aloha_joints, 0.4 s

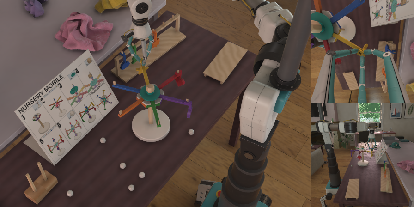R joints 92 40 -92 87 -88 88 -87, 554 -139 251, -2 2 -100, 70 -72 -3, 14, tips 0 -21 199, 8 5 199, -8 5 199. Torso joints 400. Base. Camera -123 904 1574, 31 -52 -79, -86 -50 -1
[1.599, 0.699, -1.603, 1.527, -1.539, 1.544, -1.515, 0.08, 0.000, -0.021, 0.199, 0.008, 0.005, 0.199, -0.008, 0.005, 0.199, 0.400, 0.000, 0.000, 0.000]

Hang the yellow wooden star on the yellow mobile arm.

[1.576, 0.698, -1.611, 1.524, -1.555, 1.521, -1.516, 0.00, 0.000, -0.011, 0.196, -0.001, -0.002, 0.195, 0.001, -0.003, 0.195, 0.400, 0.000, 0.000, 0.000]
